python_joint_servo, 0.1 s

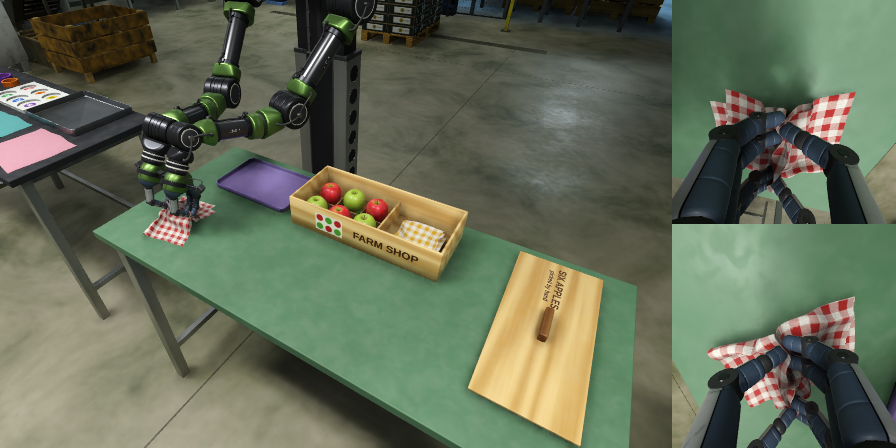R joints -16 36 64 -11 -65 -162, 718 -56 50, -5 0 -100, -100 0 5, 0, tips 0 -5 142, 12 7 144, -12 7 144. L joints -17 38 63 -13 -67 -152, 714 34 51, -7 -7 -100, 99 13 -8, 0, tips 0 4 141, 12 -8 144, -12 -8 145. Torso joints 638. Base. Camera 1263 895 772, -65 -41 -64, -53 85 0
right.servo_j([-0.281, 0.637, 1.125, -0.193, -1.133, -2.834])
right.gripper.move(0.000)
right.move_thumb(0.000, -0.005, 0.142)
right.move_index(0.012, 0.007, 0.144)
right.move_middle(-0.012, 0.007, 0.144)
left.servo_j([-0.303, 0.660, 1.092, -0.223, -1.164, -2.657])
left.gripper.move(0.000)
left.move_thumb(0.000, 0.004, 0.141)
left.move_index(0.012, -0.008, 0.144)
left.move_middle(-0.012, -0.008, 0.145)
torso.move(0.638)
base.move(0.000, 0.000, 0.000)

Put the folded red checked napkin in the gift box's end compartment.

right.servo_j([-0.281, 0.637, 1.129, -0.192, -1.139, -2.835])
right.move_thumb(0.000, 0.009, 0.134)
right.move_index(0.012, -0.006, 0.138)
right.move_middle(-0.012, -0.006, 0.139)
left.servo_j([-0.303, 0.661, 1.093, -0.222, -1.169, -2.659])
left.move_thumb(0.000, -0.009, 0.134)
left.move_index(0.012, 0.005, 0.138)
left.move_middle(-0.012, 0.006, 0.139)
